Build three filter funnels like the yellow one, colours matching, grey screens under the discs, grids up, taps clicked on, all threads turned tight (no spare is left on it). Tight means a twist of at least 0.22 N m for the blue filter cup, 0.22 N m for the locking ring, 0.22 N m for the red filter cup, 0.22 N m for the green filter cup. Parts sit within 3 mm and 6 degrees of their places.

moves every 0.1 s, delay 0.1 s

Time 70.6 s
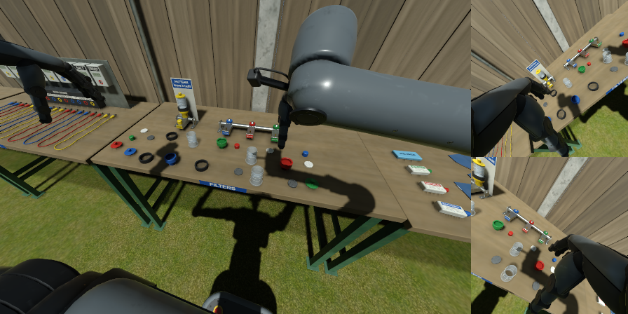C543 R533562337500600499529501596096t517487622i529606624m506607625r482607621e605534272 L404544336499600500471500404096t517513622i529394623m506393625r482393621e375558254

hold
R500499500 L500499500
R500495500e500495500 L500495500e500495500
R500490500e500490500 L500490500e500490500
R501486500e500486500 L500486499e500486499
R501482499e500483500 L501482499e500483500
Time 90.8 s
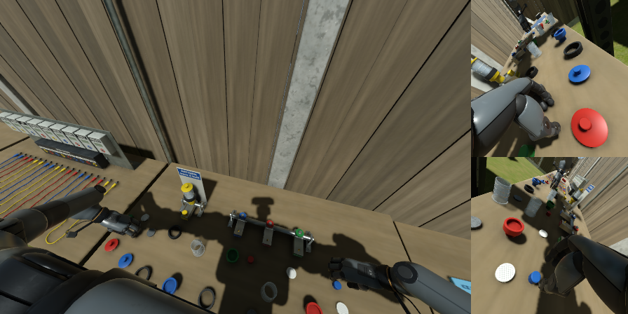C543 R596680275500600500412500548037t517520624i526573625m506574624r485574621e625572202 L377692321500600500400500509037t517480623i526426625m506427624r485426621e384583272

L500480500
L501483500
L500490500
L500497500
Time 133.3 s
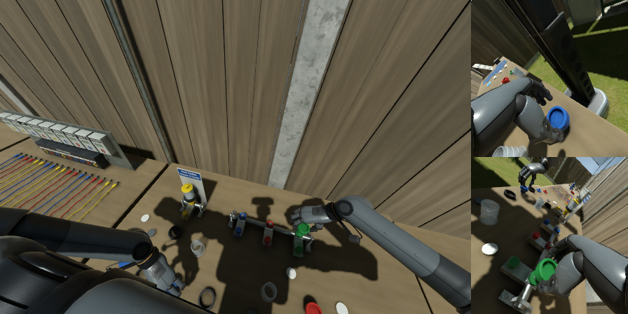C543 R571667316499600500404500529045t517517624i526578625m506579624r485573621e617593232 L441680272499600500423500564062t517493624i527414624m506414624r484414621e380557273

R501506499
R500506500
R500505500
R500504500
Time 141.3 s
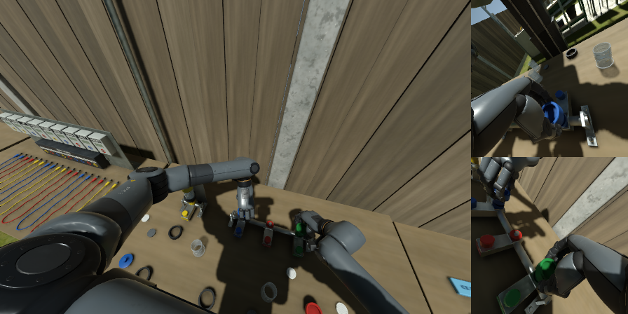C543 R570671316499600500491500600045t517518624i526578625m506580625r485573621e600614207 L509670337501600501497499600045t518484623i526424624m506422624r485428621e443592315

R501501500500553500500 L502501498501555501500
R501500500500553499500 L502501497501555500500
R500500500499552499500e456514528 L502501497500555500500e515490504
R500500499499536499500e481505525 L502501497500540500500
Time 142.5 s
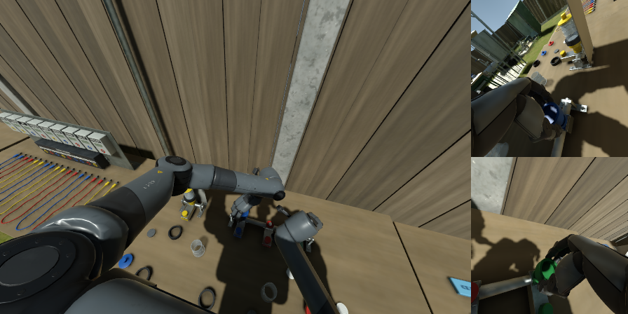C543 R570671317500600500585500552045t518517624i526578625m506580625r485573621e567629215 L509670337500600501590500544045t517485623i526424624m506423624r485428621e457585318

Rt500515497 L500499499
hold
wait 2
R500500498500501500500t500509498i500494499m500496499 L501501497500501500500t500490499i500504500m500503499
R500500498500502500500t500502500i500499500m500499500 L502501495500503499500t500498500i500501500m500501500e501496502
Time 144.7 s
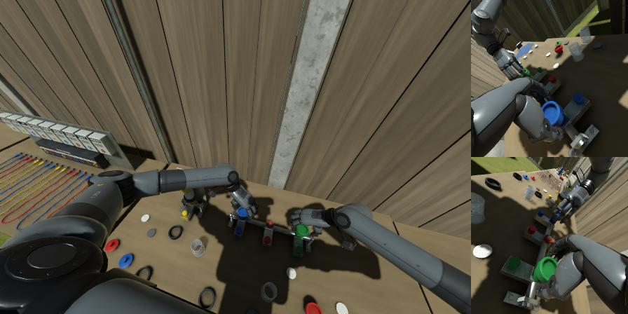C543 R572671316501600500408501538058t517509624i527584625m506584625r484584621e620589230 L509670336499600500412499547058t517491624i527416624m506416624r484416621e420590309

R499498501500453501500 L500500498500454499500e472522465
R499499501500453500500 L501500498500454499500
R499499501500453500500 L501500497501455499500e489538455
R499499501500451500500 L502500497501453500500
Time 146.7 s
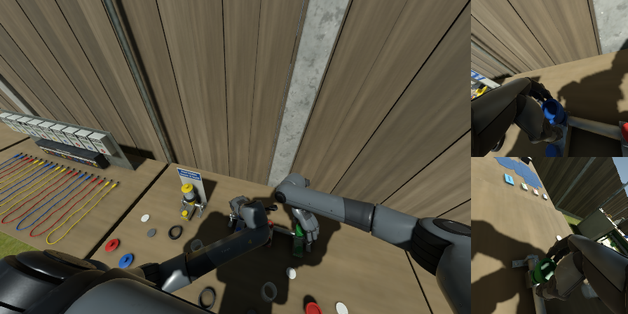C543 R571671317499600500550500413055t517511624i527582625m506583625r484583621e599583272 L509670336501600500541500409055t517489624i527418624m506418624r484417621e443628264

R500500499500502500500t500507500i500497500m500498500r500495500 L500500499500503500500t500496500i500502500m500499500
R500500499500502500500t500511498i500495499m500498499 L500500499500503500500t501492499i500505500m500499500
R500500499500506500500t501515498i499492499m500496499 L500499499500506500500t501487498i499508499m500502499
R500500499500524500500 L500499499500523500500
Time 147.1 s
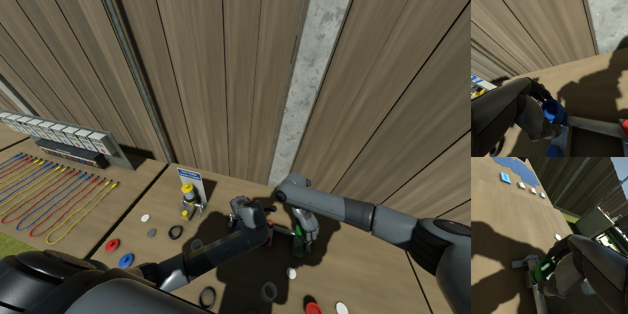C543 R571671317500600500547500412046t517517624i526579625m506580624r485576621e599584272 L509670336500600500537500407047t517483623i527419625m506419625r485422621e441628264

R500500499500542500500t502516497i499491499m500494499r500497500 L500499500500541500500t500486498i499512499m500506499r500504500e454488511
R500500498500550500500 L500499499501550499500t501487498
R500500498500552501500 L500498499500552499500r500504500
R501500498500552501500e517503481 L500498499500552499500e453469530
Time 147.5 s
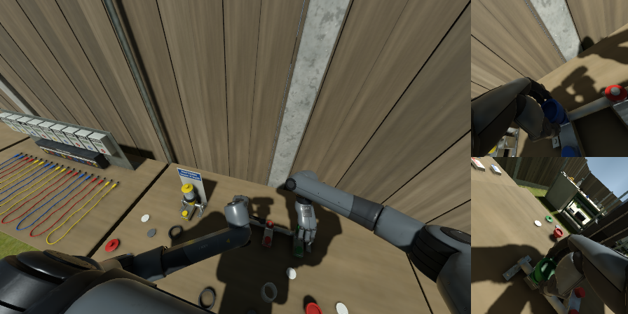C543 R572671317500600500488500401045t517517623i526579625m506579624r485574621e600586269 L509671336500600501479501402045t516481623i527420625m506420624r485426621e426624268

R501500498500552501500 L501498498500552499500
R500499498500552501500 L501497498500552499500
R500499498500551501500e524500466 L501497498499551499500
R500499498500548501500 L501497498499547499500
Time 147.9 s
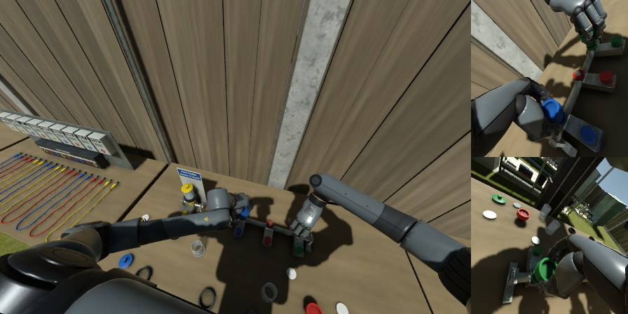C543 R572671316500600499422500437045t517517623i526578625m506579624r485573621e608588259 L509671336499600501416500446045t515482623i527420625m506420624r485427621e409608282

R500499498501544501500 L501497498500543499500t504487498
R500499497501542501500 L501497499500541499500
R500499498500541500500e516493467 L500497499499541500500e520473533
R500500498500541500500 L501497498499542500500
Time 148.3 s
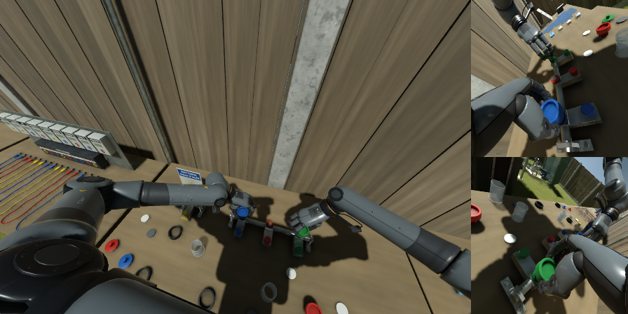C543 R571671316500600500400500498045t516517623i526579625m506579624r485573621e616587244 L508671337500600501400500507045t516482623i527420625m506420624r485427621e409588303

R500500498500542500500 L501496497500543499500
R500500498500543500500 L501496497500544499500
R499500498501543500500e502508466 L501497497499543500500
R499499498501541501500 L500497497499542500500
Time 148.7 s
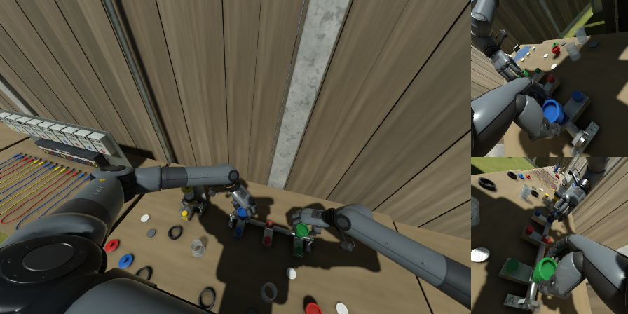C543 R571671315500600499418501557045t517518623i526579625m506579624r485573621e622584232 L509671337501600501424500565045t516482623i526421625m506421624r485427621e421587311

R498499499501541501500e485535462 L500497496500542500500t504486498
R498500499500544500500 L500497496501544501500
R498499499500548500500 L499498497501548501500e542496510
R499499499501551499500 L499498497500551501500
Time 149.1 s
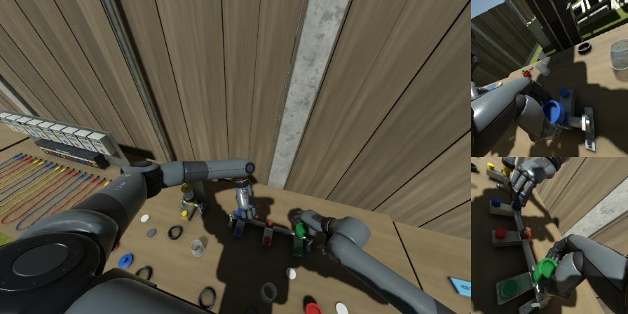C543 R570671315499600499467501594045t516518623i526579625m506579624r485573621e616597216 L509671336501600501477499597045t517484624i526422625m506422624r485427621e436587316

R499500500500553499500 L499498497500552501500t502483497i499508499m500502500
R499500500500554499500 L498498497501552501500e533494503
R499500500500553499500 L498499498501553501500
R500500500499553499500e444529518 L498499498501553501500
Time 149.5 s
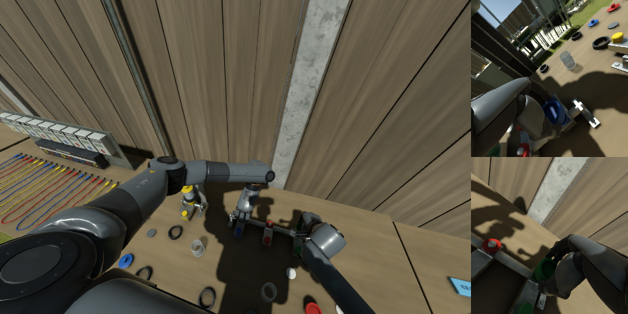C543 R570671316499600500542500591045t517517623i526579625m506579624r485573621e593619208 L509671337501600500550499586046t518484624i526422625m506423624r485427621e453586318

R500499500499551499500 L499499498501551501500
R499499500499533499500 L499499499501534501500t501484498
R499499499500513499500
Lt500483497
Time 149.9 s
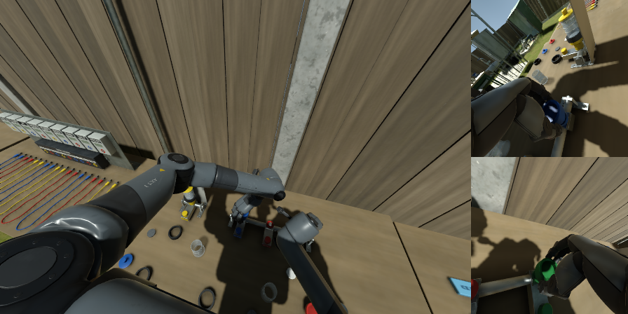C543 R571671316500600500585500553045t517517623i526579625m506579624r485573621e573628215 L510671336501600499590500544046t518484624i526422625m506423624r485427621e459583319

hold
R500499499499500500500 L500499499500500500500
hold
hold
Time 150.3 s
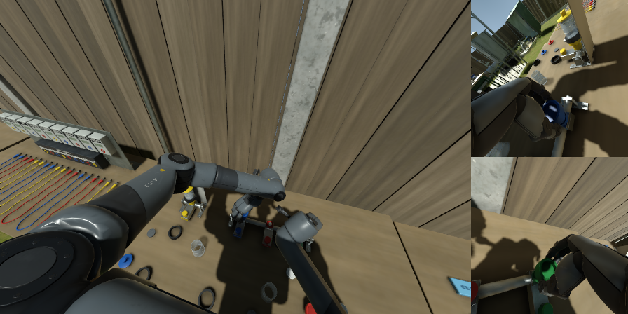C543 R570671316500600500585500552045t517517623i526579625m506579624r485573621e572628216 L510671336501600499590500543045t517484624i526422625m506422624r485427621e459583319

hold
R500499499500501500500t502514498m500495499 L499499499501501500500t501485498
R500499499500502500500t501506500i500496500m500498500 L498498499501502500500t500494500i500504500m500501500
R500499499500503500500t500499500i500501500m500501500 L498498499501503500500t500501500i500499500m500499500
R500499499500499500500r500501500 L499499499501499500500r500499500
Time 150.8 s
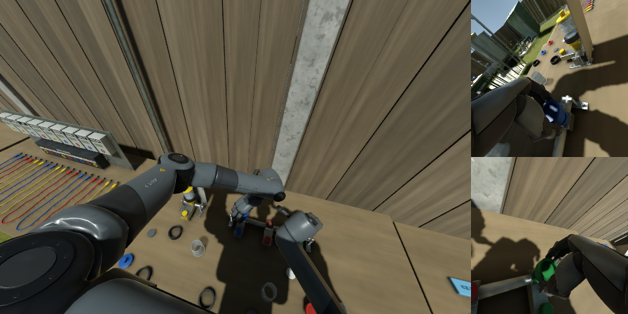C543 R570671316500600500586500551046t517517623i526579625m506579624r485573621e572628217 L509671336501600499591500542046t517484624i526422625m506422625r485427621e459583319

R500500499500480500500t500499500i500502500m500502500r500502500 L499499499501479500500t500501500i500498500m500498500r500498500
R500500498501459500500t500498500i500502500m500502500r500503500 L499499499501459501500t500501500i500497500m500497500r500497500
R500500498501449500500t500496500i500504500m500504500r500505500e554477475 L499499500500449501500t500502500i500496500m500496500r500495500
R500500498500446500500t500494500m500503500r499510500 L500500500499446501500t500504500i500496500m500496500r499490500
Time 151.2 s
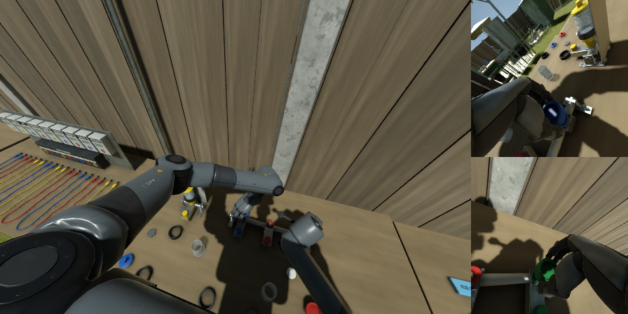C543 R571671316500600500568500573050t517515623i527581625m506581625r485575621e580626212 L509670336501600500576499565052t517488624i527419625m506420625r485425621e457585319

R500499499500446500500t500496500r499508500 L499500501499445500500t500504499r499492500e472504499
R499499500500446501500 L498500501500446500500t500502499
R498499500500447501500 L498500502500447500500m500499500
R499499500501448501500 L499500501499448500500t500499500
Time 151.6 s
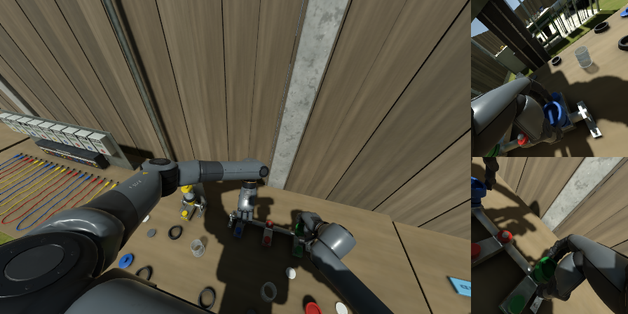C543 R570672316501600499496501600058t517510623i527584625m506584625r484584621e604611210 L509670336500600501507499600059t517492623i527416625m506417625r484416621e446587318

R501499499501452501500 L499500500499452500500i500500499e457501490
R504499500500457501500 L499500500500456500500
R504499500499459500500 L499500500500458500500
R502498500500459500500e503483535 L499500500500457499500
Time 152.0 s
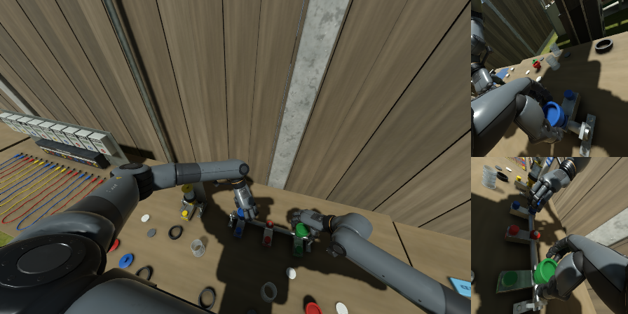C543 R571672316500600500432500573058t517510623i527584625m506584625r484584621e621588225 L509671336500600501441499580059t517491623i527416624m506416624r484416621e429588314

R499498500500457501500 L499500500500457499500
R498498500499456501500 L499500499500457499500
R499499500499455500500 L500500499500456500500e471509475
R499500501500455500500 L500500498499456499500
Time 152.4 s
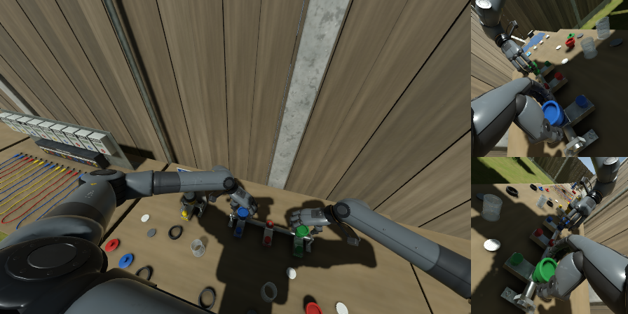C543 R572671316500600500402500520058t517510623i527584625m506584625r484584621e620585239 L509670337499600501405499530059t517491623i527416624m506416624r484416621e414587308

R499500501500455500500 L501500498500456499500e482531462
R499499500499454500500 L501500497500456499500
R499499500499451499500 L502501497500452500500
R499500500500448499500 L501501499501448500500
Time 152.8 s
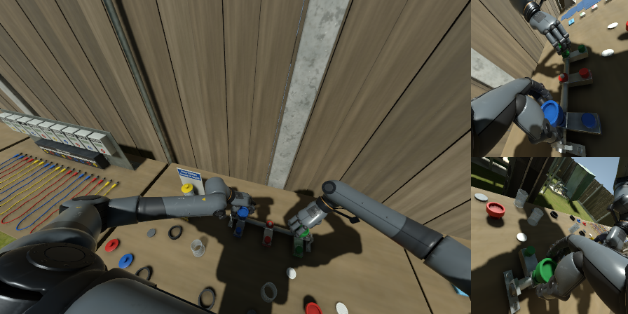C543 R572671316499600501410500456058t517510623i527584625m506584625r484584621e612587253 L509671336500600499406500466059t517491623i527416624m506416624r484416621e407599292

R500500501500447499500e476496534 L501501500501446500500
R500500501499446499500 L500500500501446501500
R499499501500446499500 L501500500501446501500
R498500501500446499500 L501501500501446501500e553527474
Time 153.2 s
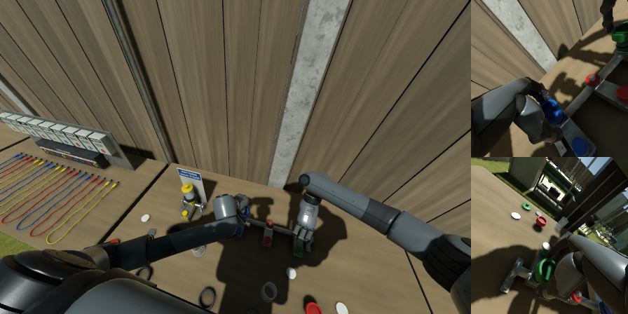C543 R572671317499600500467500406058t517510623i527584625m506584625r484584621e603587267 L509671336501600499457499410059t517491623i527416624m506416624r484416621e418619272

R499500501500446499500 L501500500501446501500
R499500500500450499500 L501500499501449501500e553511493
R499499500500468499500 L501499499500467501500
R499500500500488499500 L500499500
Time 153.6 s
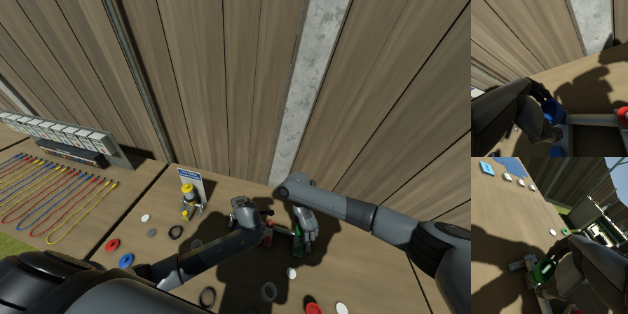C543 R571671317499600500542501409058t517510623i527584625m506584625r484584621e599585272 L509671336501600500532499405059t517491623i527416624m506416624r484416621e440628263

R499500500
hold
hold
hold
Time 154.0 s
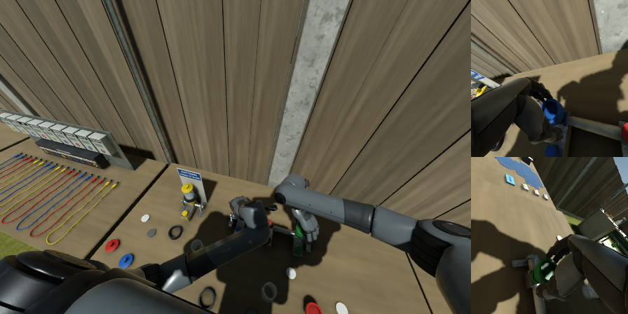C543 R571671317500600500551500414058t517510623i527584625m506584625r484584621e599584272 L509671336501600500542499409059t517491623i527416624m506416624r484416621e443628263

R501500500500501500500t500506500i499495500m500494500r500495500 L501500500501501500500t500494500i499507500m500506500r500505500
R500500500500502500500i499489500m500489500r501489500 L500500500501502500500t500488500i499512500m500511500r501511500
R500500500500503500500t500506500i499489500m500490500 L499500500500502500500t500496500i500502500m500501500r501506500
R500500500500503500500t500504500i500499500m500500499r500495499 L500500499499503500500t500495500i500502500m500498500
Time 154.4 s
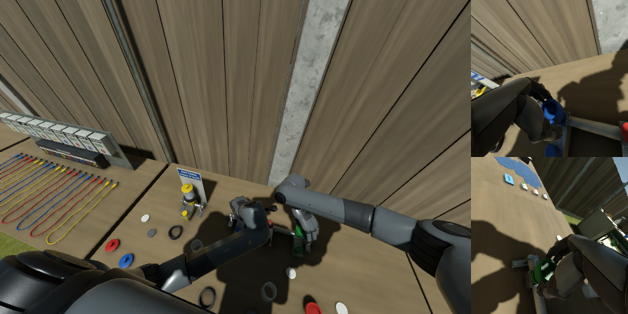C543 R571671317500600500550500413049t517514623i526579625m506579625r485579622e598584272 L509671336501600501541501409049t517485623i527420624m506421625r485421621e442628264

R499499500500503500500t500505499i500498499m500500499r500497499 L500499499500503500500t501490499i500505500m500499499
R499500501500506500500t501511499i500495499m500498499 L500499499500506500500t501488498i499508499m500502499
R500500500500523500500t502516498i499491499m500495499r500499500 L500500500500523500500t501486498i499512499m500506499e473495507
R500499499500542500500m500494499e503503495 L500500500500541500500r500504500
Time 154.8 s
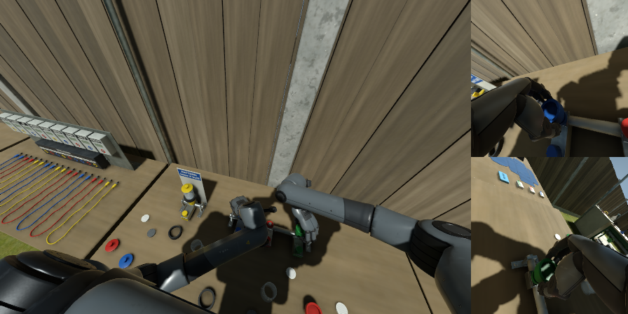C543 R571671317500600500545500411046t516515623i526578625m506579624r485573621e598585272 L509671336500600500535500406046t517482623i527419625m506420624r485423621e441628264

R500500499500551501500t502515498i499490499m500493499r500498500 L500499500500550499500i499512499
R501500499500552501500 L500499499500552499500
R501500499500552501500 L500498498500552499500t501486498e453469529
R501500498500552501500 L501498498500552499500
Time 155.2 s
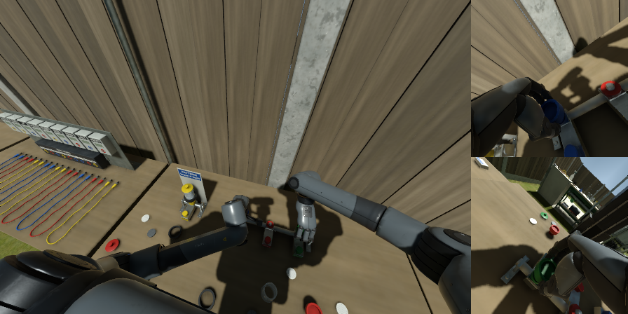C543 R572671316500600500478500402045t516516623i526577625m506578624r485571621e602587268 L509671336500600501469500405045t517482623i527420625m506421624r485427621e421621270

R501500498500552501500e523502472 L501498498500552499500
R501500498500551501500 L501497498499551499500
R501500498500548501500 L501497499499548499500t504487498m500506499
R501500498500544500500e520497466 L501497499500543499500
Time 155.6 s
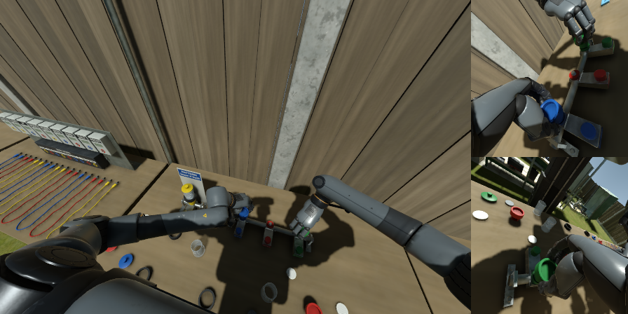C543 R572671316500600500416500445045t516516623i526577625m506578624r485571621e611588256 L509671336500600501411500454045t514481623i527420625m506420625r485427621e408603288

R501500498500542500500 L500497499500541499500e513460541
R501500498501541500500t503515498 L500497499500541500500
R501500498501541500500 L501497499500541500500
R501500498501542500500 L501497498499543500500
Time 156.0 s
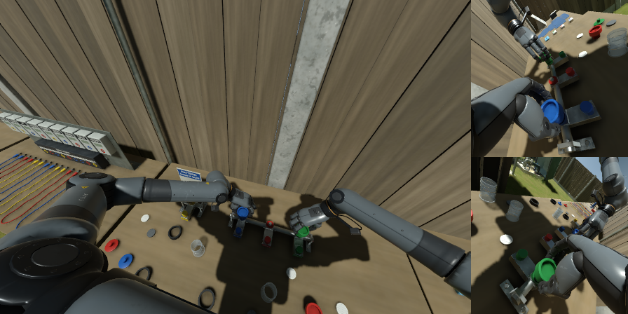C543 R571671316500600499400500506045t516516623i526578625m506578625r485571621e618586241 L509671336500600501401500515045t516482624i527420625m506421625r485427621e412586306

R501500497500543500500 L501497497499544500500
R500500497500542500500e502507466 L501497497500543499500
R499500497501541500500 L500497497500541500500
R498500497501541500500 L500497497500541500500t504485497m500504499
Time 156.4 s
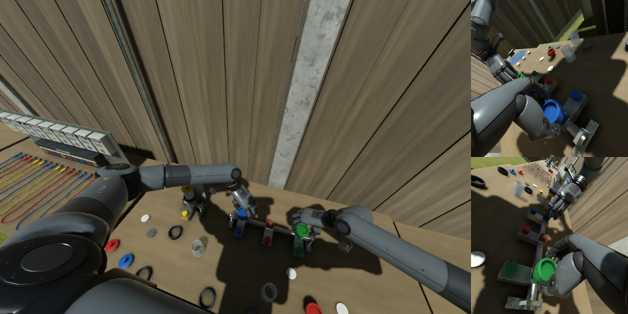C543 R571671315500600498423501563045t517517623i526578625m506578625r485571621e621586228 L509671336501600501429500570045t516483624i526421625m506421625r485427621e425587312

R498500498501543500500e472547460 L500497496500545500500
R498500498501547500500 L500498497500548500500
R499500498501551499500 L499498497501550501500
R499500498500552499500e443551482 L499498497501552501500e538494505
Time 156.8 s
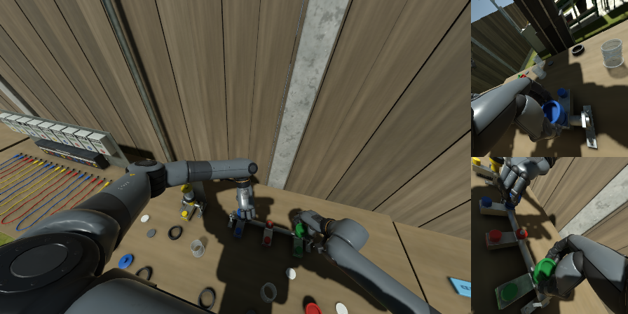C543 R570672316498600499476500597045t516516623i526578625m506578625r485571621e610604212 L509671337501600500487500599046t518484624i526422625m506422624r485427621e441587317

R499500498500553499500 L498498497501553501500
R499500499500553498500e441536508 L498498498501553501500
R498500499499553498500 L499499498501553500500t501483498i499508499m500501500
R498500499499550499500 L499499499501550500500e512491503
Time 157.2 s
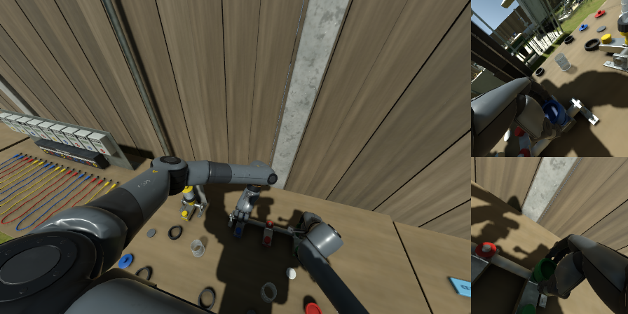C543 R570671316498600500550501586045t517516624i526578625m506578624r485571621e586622209 L509671336501600500559499581046t518484624i526422625m506423624r485427621e455585318

R498499499500533499500 L499498499501533501500
R498499499500513499500 L499498499501513501500
hold
hold
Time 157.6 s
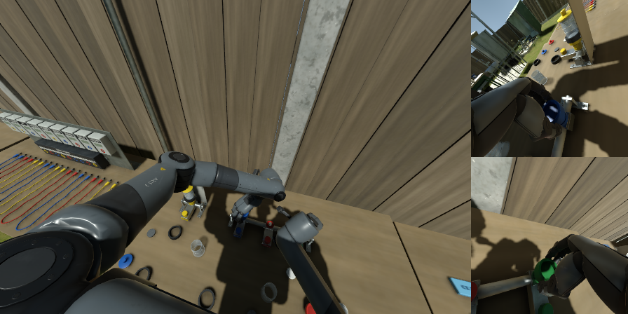C543 R571671316499600500585500552045t517516624i526578625m506578625r485571621e572628215 L509671336500600499590500544046t518484624i526421625m506422625r485427621e459583319

L498499499501500500500
L499499499500500500500t500484497m500503499
hold
hold
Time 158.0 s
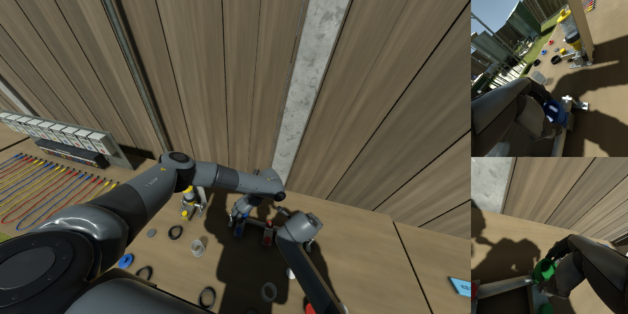C543 R570671316500600500585500552045t517516624i526578625m506578625r485571621e571628216 L509671336500600499590500543045t518483624i526421625m506422625r485427621e459583319

hold
L499499499500500500500
hold
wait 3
R499499499500501500500t501508499i500494499m500497499 L499499499501501500500t500492499i500505500m500501500
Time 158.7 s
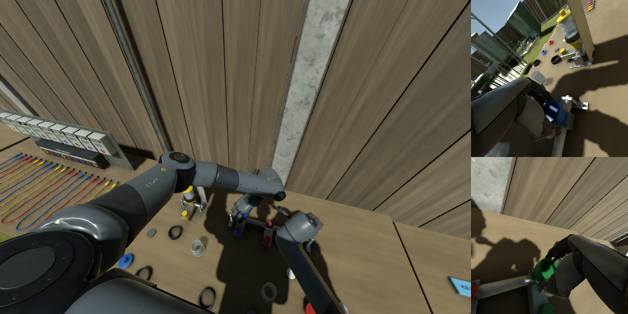C543 R570671316500600500585500552045t517516624i526578625m506578625r485571621e571628216 L509671336500600499590500543045t517483624i526421625m506422624r485427621e459583319

R499500499500502500500t500501500i500499500m500499500 L498498498502502500500t501500500i500500501m500500501
R499500499500503500500t500499500i500501500m500501500r500501500 L498498498501503500500t500501500i500499500m500499500r500499500
R499499499500499500500t500498500i500502500m500501500r500502500 L498499499500499500500t500501500i500498500m500498500r500498500
R499500499500480500500t500498500i500502500m500502500r500503500 L499499500500480500500t499501500i500497500m500497500r500497500
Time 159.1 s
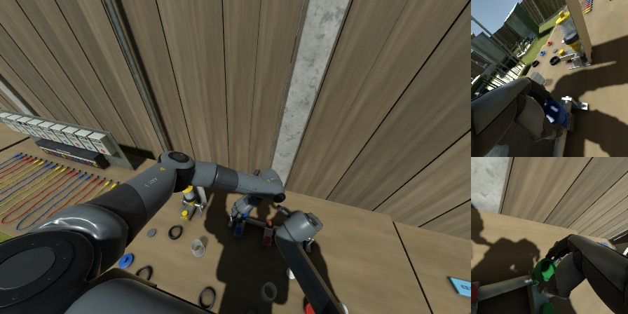C543 R570671316500600500587500550048t517515624i527580625m506580625r485571621e571628217 L509671336500600500591500541049t518486624i527420625m506421625r485426621e459583319

R500500499500459500500t500497500i500502500m500502500r500504500 L499499500500459500500t500501500i500497500m500497500r500496500
R500499498500449500500t500495500i500504500m500505500r499510500e554478477 L500500500500448500500t500505500i500496500m500496500r499490500
R500499499501446500500r499510500 L500500500500446500500i500498499r499492500e479505499
R500499500501446500500i500502500m500502500 L499500501499446500500
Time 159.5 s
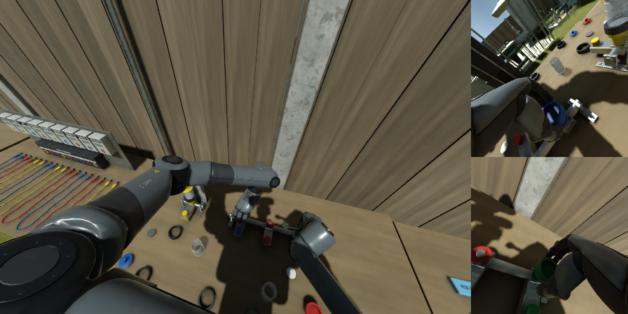C543 R570672316500600499544501590056t517511624i527583625m506584625r485579621e585623210 L509671337500600501553499585057t517490624i527416625m506417625r484419621e456585319

R500499500501446500500 L499499501499446500500t500500499
R500498500500447500500i500499500m500499500 L499499501499447500500e459503496
R501498500500449501500 L499499501500449500500t500499500
R502498501500453501500 L499500500500453499500
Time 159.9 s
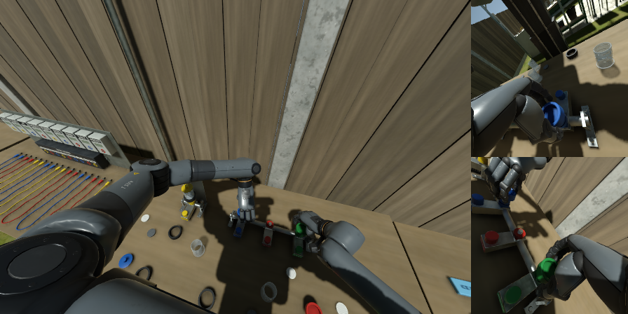C543 R570672316501600499467501595058t517509624i527584625m506584625r484584621e609605212 L509670337500600501478499598058t517491623i527416625m506416625r484416621e442587318

R503499501500457500500 L499500500500456499500
R503499501500459500500e513466539 L499499500499458499500e462497488
R502498501500459500500 L500499500499458499500
R500498501500457501500 L500500500500457500500
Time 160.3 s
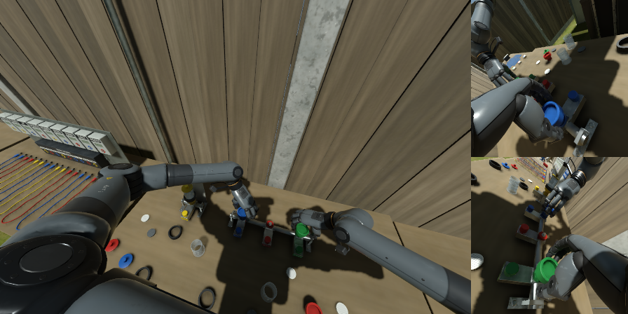C543 R571672315501600500418501557058t517509624i527584625m506584625r484584621e622586228 L509671336500600500424500565058t517491624i527416625m506416625r484416621e425587313

R499498501499457501500 L500500500500458500500
R499498501499458501500 L500500499500459499500e472504480
R499498501500458500500 L500500498500459499500e475518472
R499499501500457500500 L501500497500459499500
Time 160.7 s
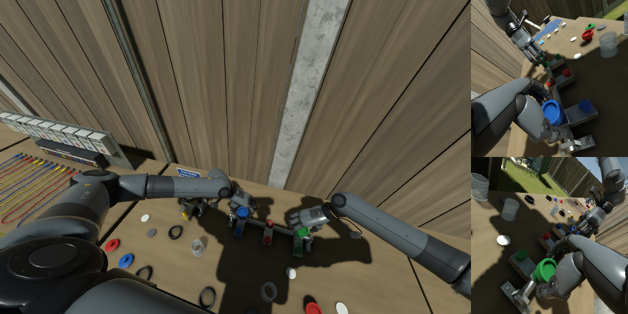C543 R571672316499600500400499498058t517509624i527584625m506584625r484584621e618586241 L508671336499600500400499508058t517491624i527416625m506416625r484416621e412586307

R499499501499457499500 L501500497501458499500
R500499501499454499500 L502500497501455500500
R500499501500449499500 L501501498501450500500
R500500501500446499500 L501500500501447500500
